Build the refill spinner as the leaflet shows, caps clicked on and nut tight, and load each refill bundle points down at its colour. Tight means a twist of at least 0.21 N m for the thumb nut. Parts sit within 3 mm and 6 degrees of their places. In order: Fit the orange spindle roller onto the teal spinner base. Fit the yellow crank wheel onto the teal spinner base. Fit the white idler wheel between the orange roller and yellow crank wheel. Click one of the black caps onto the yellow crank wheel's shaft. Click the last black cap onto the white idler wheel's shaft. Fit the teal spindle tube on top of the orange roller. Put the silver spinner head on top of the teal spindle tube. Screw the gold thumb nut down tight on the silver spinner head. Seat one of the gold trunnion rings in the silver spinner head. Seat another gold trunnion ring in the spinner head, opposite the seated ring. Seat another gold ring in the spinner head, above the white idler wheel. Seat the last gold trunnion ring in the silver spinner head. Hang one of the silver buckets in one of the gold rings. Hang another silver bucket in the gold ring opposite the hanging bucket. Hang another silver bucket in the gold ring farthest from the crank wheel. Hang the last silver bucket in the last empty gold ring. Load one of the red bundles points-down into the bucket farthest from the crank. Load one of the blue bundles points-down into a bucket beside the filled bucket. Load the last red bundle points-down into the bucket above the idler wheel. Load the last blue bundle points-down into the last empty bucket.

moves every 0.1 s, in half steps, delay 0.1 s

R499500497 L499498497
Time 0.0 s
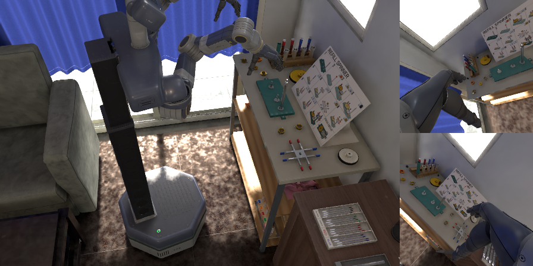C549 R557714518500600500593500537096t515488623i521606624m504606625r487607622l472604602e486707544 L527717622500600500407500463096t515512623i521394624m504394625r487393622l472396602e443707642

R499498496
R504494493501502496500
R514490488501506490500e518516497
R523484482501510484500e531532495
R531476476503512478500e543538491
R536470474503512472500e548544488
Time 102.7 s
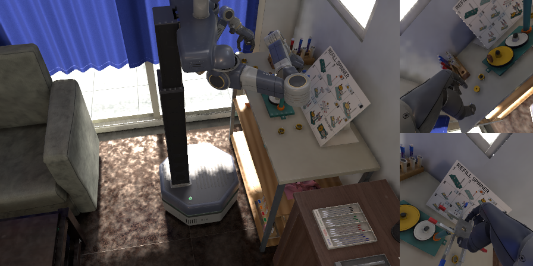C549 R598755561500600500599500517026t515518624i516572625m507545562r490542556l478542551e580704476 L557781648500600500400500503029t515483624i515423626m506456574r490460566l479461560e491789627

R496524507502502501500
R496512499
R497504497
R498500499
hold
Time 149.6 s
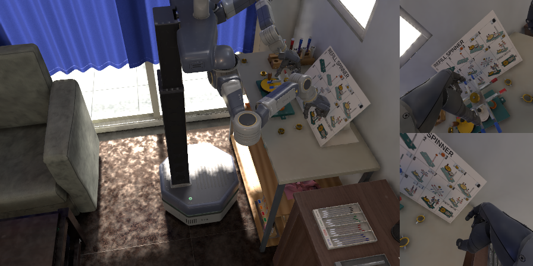C549 R615762501500600500599500515034t515513624i516580626m507544574r490541565l479539559e533714441 L597756563500600500401500486068t515510624i517398625m506455583r490459566l479461559e569693637

hold
R497500503t500501500i500499500 L498500506t500495501i499504501
R491512510502502501500t500506499i500494499 L498500520t500489501i499512501
R484526518504506501500t500501500i500499500 L498500539t500488501i500512500
R477542526506510500500t500506499i500494499 L499500563t500488500i500508499e477494560
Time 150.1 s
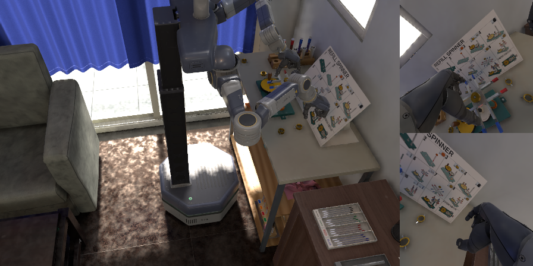C549 R614764502499600500599500515031t515515624i516578625m507544574r490541565l479539559e533715441 L597756565500600500401500486062t515506624i515402626m506456575r490459566l479461560e569693639

R471556533508512501500t500498500i500502500 L499502582t500488500i500509499e465492577
R465568537511516499500 L499504594t500488500i500511500e455500588
R462574540513520500500 L500504599t500495500i500506500e445504592
R462576540513520500500 L499504601t500496500i500504500
R462576540513522498500 L499504601t500501500i500501500e433534590
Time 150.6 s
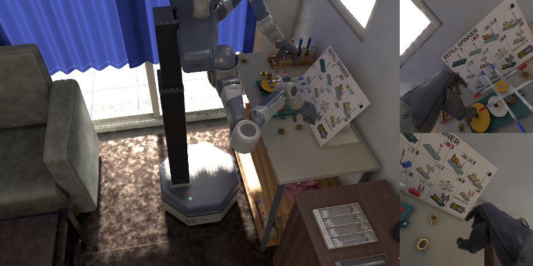C549 R606780511500600510600500501031t515515624i515578625m507544574r490541565l479539559e532728442 L597757587500600500401500486036t515489625i515419625m506456575r490459566l479461560e558692660

R461574542515522499500 L499504602t500493500i500508500m500500498r500500499l500500499e427548584
R462574540513520498500 L499502602500498500500t500498500i500501500m500500499r500501500l501500500e420556577
R465568537511516497500 L499502601t500493499i500507499
R469558532509512499500 L499504601t500501500i500497500m500500501
R476544524504510499500 L499504601
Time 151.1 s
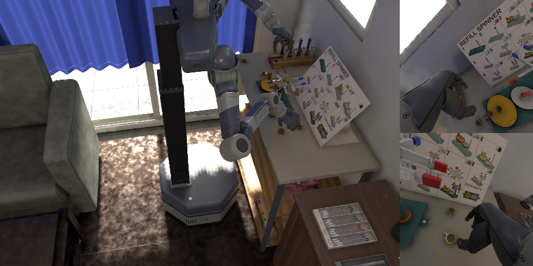C549 R596801523504597523598500482031t515515624i515578625m507544574r490541565l479539559e525752449 L597758615500600500401500485029t515484624i515424625m506456574r490460566l479461559e536704683

R484530516503506499500 L500504599e411514534
R491516508 L500504592e424508522
L500504580e439510514
R498500499 L500512552e462514509
L500520527
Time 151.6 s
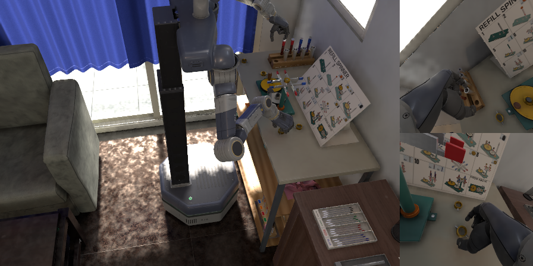C549 R593808527506597525597500477031t515515624i515578625m507544574r490541565l479539559e521758453 L598760641500600500401500485032t515486625i515421625m506456574r490460566l479461560e513708692

L499514510
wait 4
L498500499
hold
R499500497
hold
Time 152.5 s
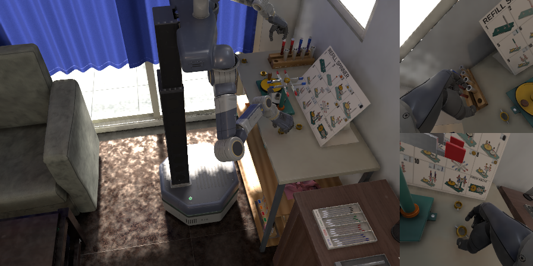C549 R593808527506597525597500477031t515515624i515578625m507544574r490541565l479539559e521758453 L598763645500600500401500485032t515486625i515421625m506456574r490460566l479461560e510710692

R499500497
hold
hold
R500512500t500504500i500496500
R500526500t500505500
R500526500i500496500
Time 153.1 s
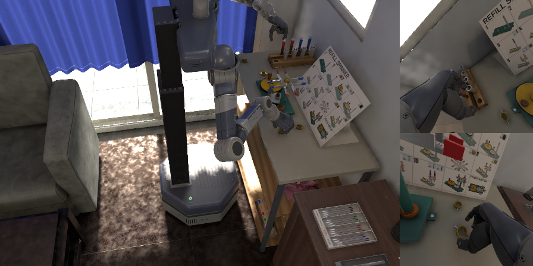C549 R593810526506597525597500477030t515516624i516578625m507544574r490541565l479539559e521758453 L598763645500600500401500485032t515486625i515421625m506456574r490460566l479461560e510710692

R498516499t500504500i500496500
R498508499i500496500
R498502499t500503500i500496500
Rt500503500i500496500
Rt500503500
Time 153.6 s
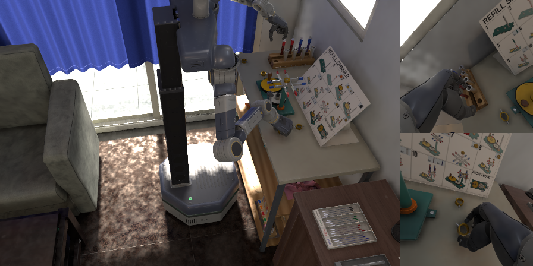C549 R593814527506597525597500477021t515522624i516571625m507544574r490541565l479539559e520760454 L598763645500600500401500485032t515486625i515421625m506456574r490460566l479461560e510710692

Rt499503500i499496500
Rt499503500i499496500
Rt500499500i500501500
Rt501507499i501494499
R498496499t501514497i502486496m500500497r500500497l500500497
R498482499t502520495i503481494
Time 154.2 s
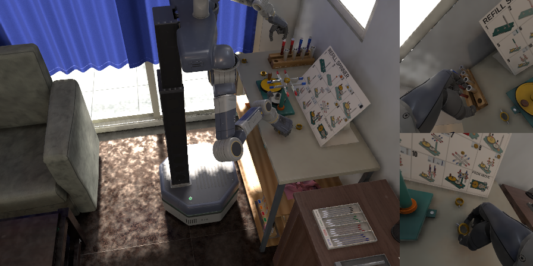C549 R593814526506597525597500477016t515525624i515567625m507544574r490541565l479539559e520760454 L598763645500600500401500485032t515486625i515421625m506456574r490460566l479461560e510710692

R500462500m500500497r500500497l501500497
R504440499502494501500t502520494i503481494m500500497r500500497l501501498e523472482
R514422502502488501500m500500497l501501498e536460478
R530416505500484500500m500500497r500500497l500500498e554456482
R547418511500482500500m500500497l500500498e569452487
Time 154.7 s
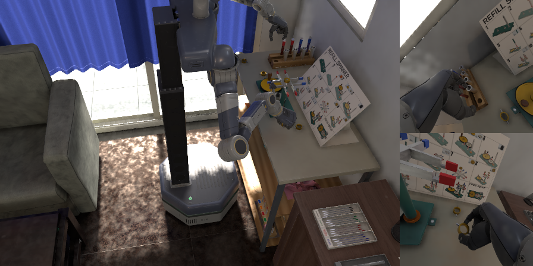C549 R596799527504596526599500483014t515526624i516566625m507544568r490541561l479540555e525754450 L598763645500600500401500485032t515486625i515421625m506456574r490460566l479461560e510710692

R562426516500480500500m500500497r500501497l500500498e579450496
R574434519501480498500e579448502
R574438524501478498500m500500497r500501498l500501498
R570438531500478500500
R554434547501478498500
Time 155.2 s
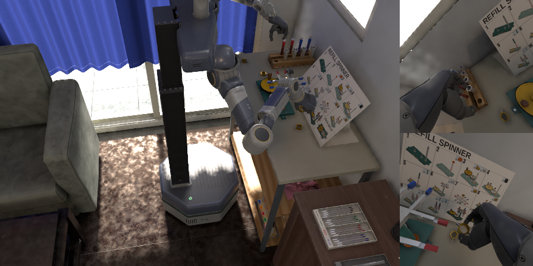C549 R614780532499597526600500503014t515526624i516566625m507544564r490542557l478541552e546740450 L598763645500600500401500485032t515486625i515421625m506456574r490460566l479461560e510710692

R535432560503478499500m500501499r500501499l500501499e570456531
R511436569502478501500e565458533
R490440577501478498500e559464538
R477442579501480498500e554466541
R471450577500482500500e551470544
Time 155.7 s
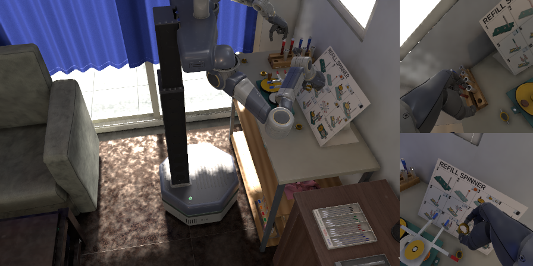C549 R619762551494597525597500524014t515526624i516566625m507545562r490542556l478542551e565728458 L598763645500600500401500485032t515486625i515421625m506456574r490460566l479461560e510710692

R474480567500484500500e540486538
R478508554500488500500
R486526529502492501500
R495530509
R498520499501498498500
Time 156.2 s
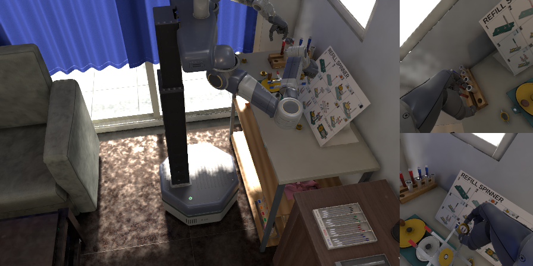C549 R614762565490596524593500536014t515526624i516566625m507545562r490542556l478542551e574725467 L598763646500600500401500485032t515486625i515421625m506456574r490460566l479461560e510710692

R497508497
hold
hold
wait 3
R498500499
R498506499500498500500
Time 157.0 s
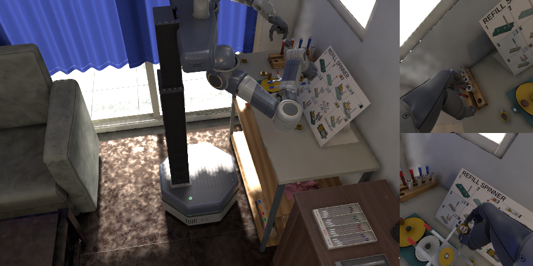C549 R614764565491597524593500536014t515526624i516566625m507545562r490542556l478542551e574728467 L598763645500600500401500485032t515486625i515421625m506456574r490460566l479461560e510710692

R498510499
R498510499
R498508499
R498508499
R499510497
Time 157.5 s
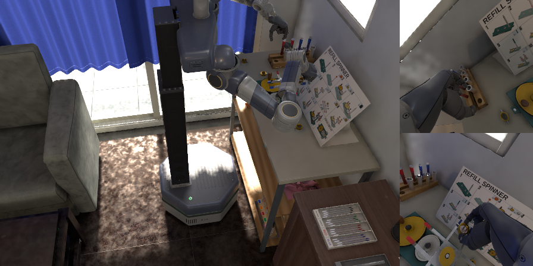C549 R614766565491597524593500537014t515526624i516566625m507545562r490542556l478542551e573729467 L598763645500600500401500485032t515486625i515421625m506456574r490460566l479461560e510710692

R497510497
hold
R498500499
hold
hold
Rt501512497i501487497 L491516503500492500500t500499500i500501500
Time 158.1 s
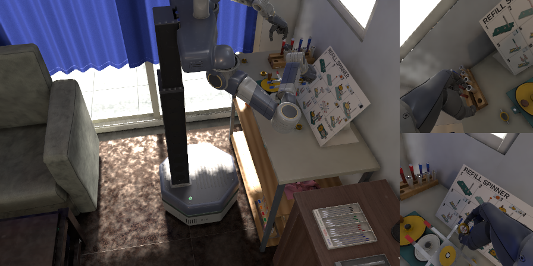C549 R614768565491597524593500537014t515526624i516566625m507545562r490542556l478542551e573730467 L598763645500600500401500485032t515486625i515421625m506456574r490460566l479461560e510710692

R498498499t500503499i500497499 L483536507500486500500
R498496499t500499500i500501500 L477556514500478500500
R498494499t500498500i501502500e500500500 L471574518500472500500e491538501
R498480499t500497500i500503500e504480499 L469586517501470498500e492550498
R497466495t500495500i500505500m500500501r500500501l500500501e505474497 L469592517501470498500e491560495
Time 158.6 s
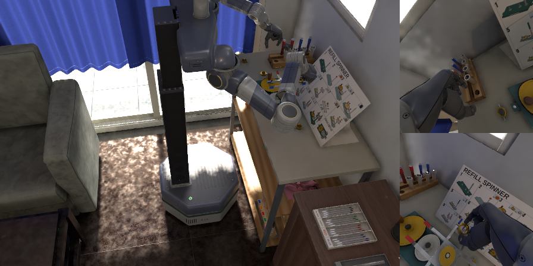C549 R614767565491597524593500537018t515524624i516569625m507545562r490542556l478542551e573730467 L593775648500600500405500469031t515485625i515422625m506456574r490460566l479461560e508717693

R500464473496502499500t500491500i500509500m500499505r500500503l500498504e494476487 L466594521500472500500e485564493
R502468448492506498500i500508500m500498507r500499503l500499503e481476473 L460590525502478501500e471558493
R501480425490510497500m500498508r500498507l500499504e468480462 L450582530502486501500e450546492
R501492412487512496500m499500506l500500503e458484455 L442574536e431530493
R503498406485512495500m499501504r500500504l500500503e455484458 L432562541500498500500e419512491
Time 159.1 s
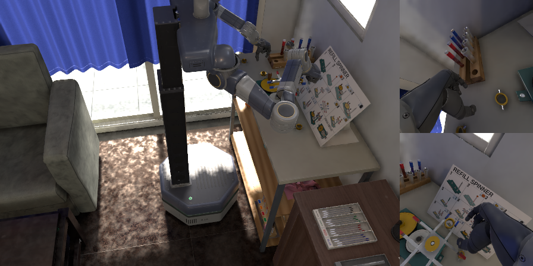C549 R615760552494598519595500532031t515515624i516579625m507543571r490541562l478540555e569723461 L581803656500600500414500448031t515485625i515422625m506456574r490460566l479461560e500733691

R505498407484514497500r500500502l501500502e454486460 L425548545500500500500e413494489
R504498409484514497500m500500502r500500502e455486464 L423526543500500500500e414478487
R505498411484512497500l501500501e453486468 L430504536500496500500e423470486
R504500415486510498500e456488473 L448488523500492500500
R504502428490510499500l500499501e461494477 L470480509500488500500
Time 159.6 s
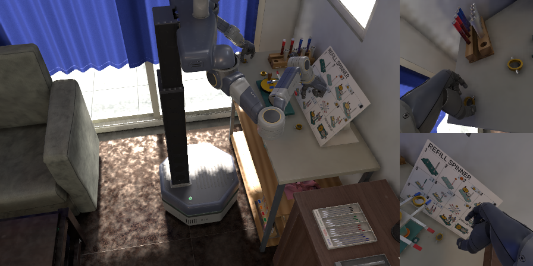C549 R616759529499600506598500521032t515515624i515579625m506544574r490540566l478540558e555720450 L564811667500600500415500447031t515485625i515422625m506456574r490460566l479461560e476730687

R503512451492506499500e473500485 L485486501
R502520473494504498500e484504491 L496494501
R499514491l500499501e494506498
hold
hold
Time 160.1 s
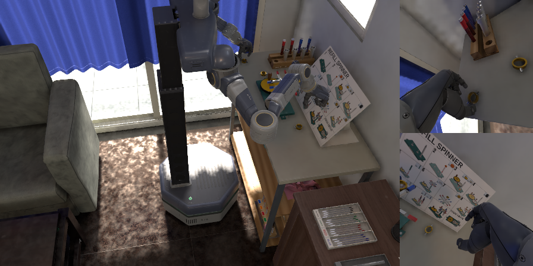C549 R617763517500600500599500515032t515515624i515579625m506543575r490540566l478539559e549720446 L560808668500600500418500443031t515485625i515422625m506456574r490460566l479461560e472728686

Rl501500500
R498498499
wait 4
L499500497
hold
hold
hold
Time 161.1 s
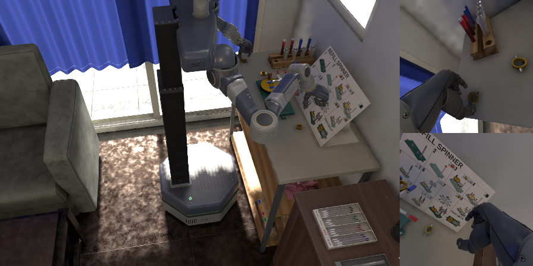C549 R617762517500600500599500515032t515515624i515579625m506543575r490540566l479539559e549720447 L560808668500600500418500443031t515485625i515422625m506456574r490460566l479461560e472728686

L500512500t500495500i500505500
L500526500499498502500
L499526502t500495500i500505500
L499518502t500496500i500505500
L498508499t500496500i500505500
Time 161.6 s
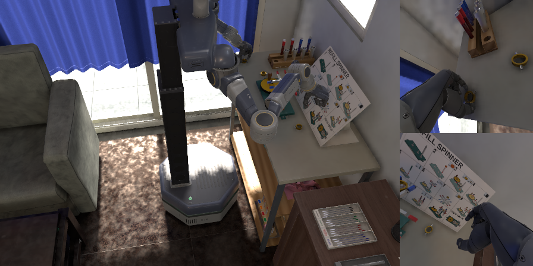C549 R617762517500600500599500515032t515515624i515579625m506543575r490540566l479539559e549720447 L560813668499600500419499442023t515480625i515427625m506456574r490460566l479461560e473731686

Lt500496500i500505500
Lt500495500i500505500
Lt500495500i500505500
Lt500498500i500501500
Lt500493498i501507498m500500499r500499499l500500499
Lt501485496i502515496m500500497r500500497l500500498
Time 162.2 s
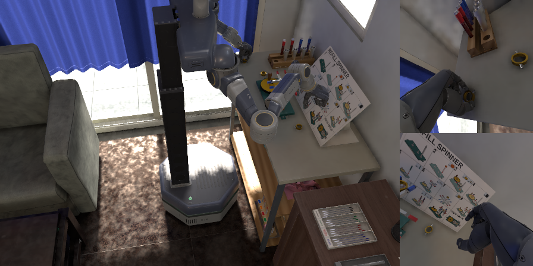C549 R617762517500600500599500515032t515515624i515579625m506543575r490540566l479539559e549720447 L560814668499600500419499442016t515475625i515432626m506456574r490460566l479461560e473733686

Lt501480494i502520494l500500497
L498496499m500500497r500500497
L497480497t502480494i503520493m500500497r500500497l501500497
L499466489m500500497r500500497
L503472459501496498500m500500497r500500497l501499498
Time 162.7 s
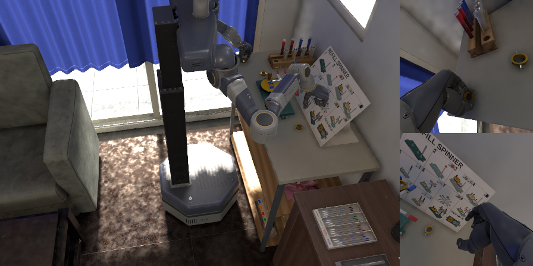C549 R617762517500600500599500515032t515515624i515579625m506543575r490540566l479539559e549720447 L560812667499600500419499442014t515473624i515434625m506456570r490460562l479461556e473731686

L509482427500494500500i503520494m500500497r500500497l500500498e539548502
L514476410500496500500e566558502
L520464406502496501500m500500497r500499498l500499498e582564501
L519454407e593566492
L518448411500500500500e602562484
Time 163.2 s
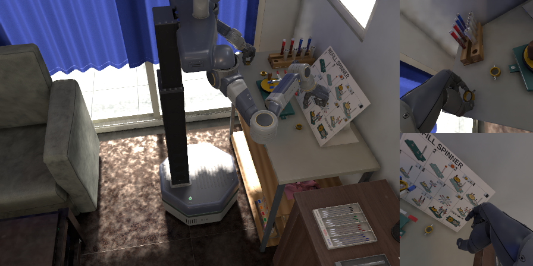C549 R617762517500600500599500515032t515515624i515579625m506543575r490540566l479539559e549720447 L563804649500600500421500439013t515473624i515434625m506456566r491460558l479460553e485743686

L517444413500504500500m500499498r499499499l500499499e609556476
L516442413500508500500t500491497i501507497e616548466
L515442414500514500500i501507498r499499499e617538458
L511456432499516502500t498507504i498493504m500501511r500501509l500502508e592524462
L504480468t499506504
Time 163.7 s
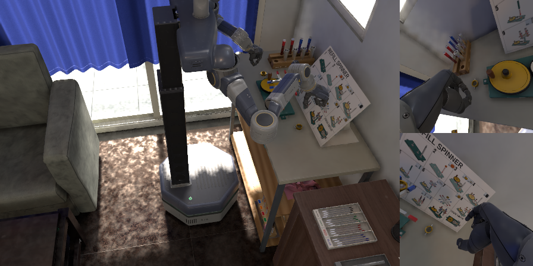C549 R617762517500600500599500515032t515515624i515579625m506543575r490540566l479539559e549720447 L568790626500600500418500442000t516459621i517448621m506455563r490459557l479459551e515757678

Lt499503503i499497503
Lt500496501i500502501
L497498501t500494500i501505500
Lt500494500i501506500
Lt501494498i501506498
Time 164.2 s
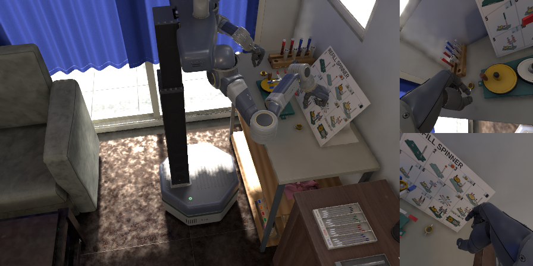C549 R617762517500600500599500515032t515515624i515579625m506543575r490540566l479539559e549720446 L569786620499600500415499447000t515461625i516445626m506456574r490460566l478461559e521758676

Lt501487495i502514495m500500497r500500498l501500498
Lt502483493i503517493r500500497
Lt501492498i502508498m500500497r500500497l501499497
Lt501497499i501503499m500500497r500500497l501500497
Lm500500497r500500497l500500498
